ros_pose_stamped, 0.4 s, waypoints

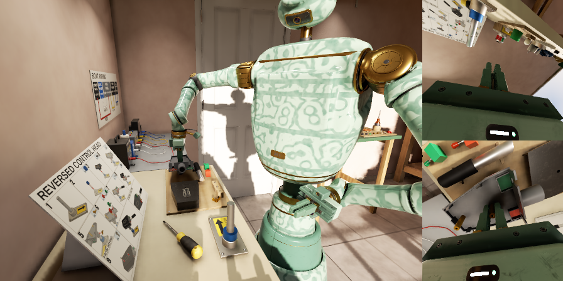R 311 -412 91, -1 -3 -100, 59 81 -3, 12. L 272 152 105, 99 -17 0, 17 97 -19, 7. Base. Camera 764 395 455, -60 -75 -28, -78 62 -1
right_pose: {position: {x: 0.3113, y: -0.4117, z: 0.0909}, orientation: {x: -0.310, y: -0.951, z: 0.017, w: 0.001}}
right_gripper: {position: 0.0115}
left_pose: {position: {x: 0.2724, y: 0.1516, z: 0.1047}, orientation: {x: -0.006, y: 0.709, z: -0.127, w: 0.694}}
left_gripper: {position: 0.0069}
base: {forward: 0.0000, left: 0.0000, turn_left: 0.000}

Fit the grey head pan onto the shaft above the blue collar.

right_pose: {position: {x: 0.3122, y: -0.4041, z: 0.1794}, orientation: {x: -0.310, y: -0.950, z: 0.017, w: 0.000}}
right_gripper: {position: 0.0000}
left_pose: {position: {x: 0.2723, y: 0.1520, z: 0.1050}, orientation: {x: -0.006, y: 0.708, z: -0.127, w: 0.694}}
left_gripper: {position: 0.0000}
